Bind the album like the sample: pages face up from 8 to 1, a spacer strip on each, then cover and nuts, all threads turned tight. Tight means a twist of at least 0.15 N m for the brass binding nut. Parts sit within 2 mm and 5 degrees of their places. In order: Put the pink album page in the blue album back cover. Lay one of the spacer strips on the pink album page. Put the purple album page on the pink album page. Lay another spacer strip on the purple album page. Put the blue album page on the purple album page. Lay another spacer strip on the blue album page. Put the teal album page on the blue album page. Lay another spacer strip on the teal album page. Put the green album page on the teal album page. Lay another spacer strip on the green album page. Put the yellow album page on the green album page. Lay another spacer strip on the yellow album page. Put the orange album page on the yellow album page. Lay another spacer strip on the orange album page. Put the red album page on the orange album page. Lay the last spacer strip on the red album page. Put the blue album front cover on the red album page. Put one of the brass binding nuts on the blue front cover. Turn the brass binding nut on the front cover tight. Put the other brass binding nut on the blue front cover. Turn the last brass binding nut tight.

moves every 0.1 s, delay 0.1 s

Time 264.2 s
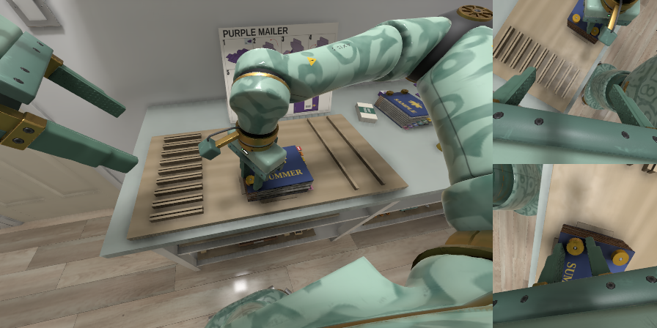C551 R503584305498600500421499561033e574521326 L459538294540588525552500415110e381504237 E479551

R500499500502442500500
R500500500502442501500
R500500500502442501500
R500500499502442501500e498489497
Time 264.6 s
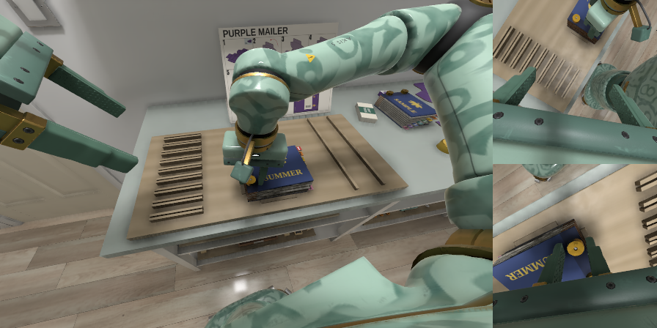C551 R503584305498600499402498482033e573518325 L459538294540588525552500415110e382504237 E479551

R500499499502447500500
R500499500501467500500
hold
hold
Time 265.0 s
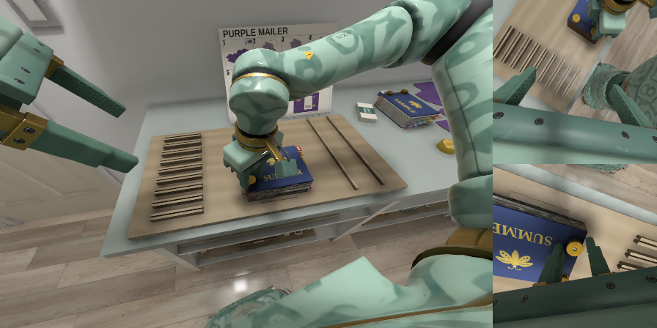C551 R503584305499600499430499429033e573515325 L459539294540588525552500415110e382504237 E479551

hold
R500499499501500500468
hold
hold
